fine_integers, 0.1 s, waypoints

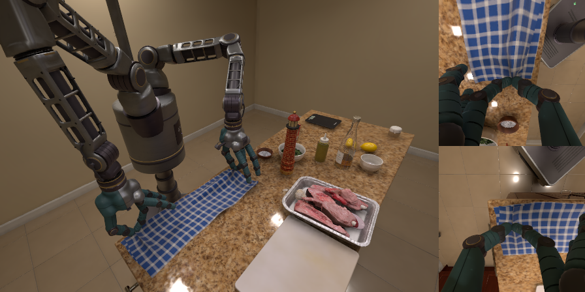R 79 -631 982, 0 0 -100, 70 71 0, 0, tips 0 -14 232, 37 163 207, 0 10 234, -37 163 207. L 495 -263 986, 1 1 -100, -71 70 0, 0, tips 0 13 232, 37 -124 232, 0 -10 236, -37 -124 232. Camera 466 -1155 1679, -4 84 -53, 100 1 -6
7884,-63112,98230,11921,29019,-31,0,0,-1446,23170,3685,16337,20716,0,1033,23447,-3685,16309,20723,49548,-26264,98596,-12073,28885,108,0,0,1296,23228,3685,-12438,23225,0,-1019,23575,-3685,-12398,23216

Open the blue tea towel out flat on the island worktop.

7883,-63106,98230,11942,29080,-176,0,0,-1551,23137,3685,15493,21425,0,853,23353,-3685,15468,21430,49496,-26153,98570,-12076,28887,110,0,0,-627,22363,3685,-12494,23147,0,1998,22090,-3685,-12456,23228
